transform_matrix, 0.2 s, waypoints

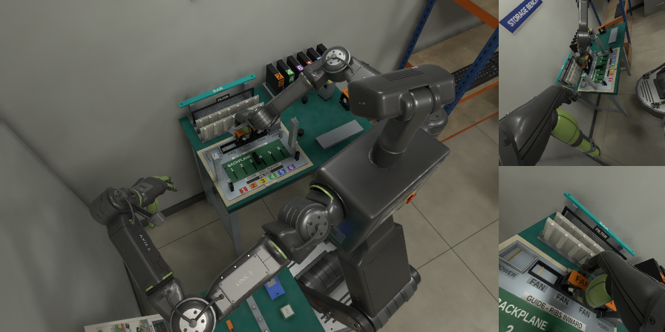R 544 16 37, 3 1 -100, 99 -17 3, 18, tips 15 30 124, 23 63 125, 7 63 125, -10 43 56, -22 42 51. L 342 447 272, -1 -1 -100, -49 87 -1, 96, tips 15 12 123, 21 -106 124, 4 -106 125, -13 -107 122, -28 -104 102. Base. Camera -139 502 1136, 42 -31 -85, -63 -78 -2
right matrix: 0.166 0.986 0.027 0.544 0.986 -0.166 0.008 0.016 0.013 0.025 -1.000 0.037; gripper: 0.018; thumb: 0.015 0.030 0.124; index: 0.023 0.063 0.125; middle: 0.007 0.063 0.125; ring: -0.010 0.043 0.056; little: -0.022 0.042 0.051
left matrix: -0.871 -0.492 -0.008 0.342 -0.491 0.871 -0.013 0.447 0.013 -0.008 -1.000 0.272; gripper: 0.096; thumb: 0.015 0.012 0.123; index: 0.021 -0.106 0.124; middle: 0.004 -0.106 0.125; ring: -0.013 -0.107 0.122; little: -0.028 -0.104 0.102
base: 0.000 0.000 0.000

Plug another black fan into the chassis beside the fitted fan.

right matrix: 0.164 0.986 0.006 0.543 0.986 -0.164 0.005 0.015 0.005 0.005 -1.000 0.037; gripper: 0.003; thumb: 0.019 0.068 0.106; index: 0.021 0.044 0.117; middle: 0.005 0.044 0.116; little: -0.021 0.041 0.051
left matrix: -0.871 -0.492 -0.011 0.346 -0.492 0.871 -0.013 0.449 0.016 -0.006 -1.000 0.270
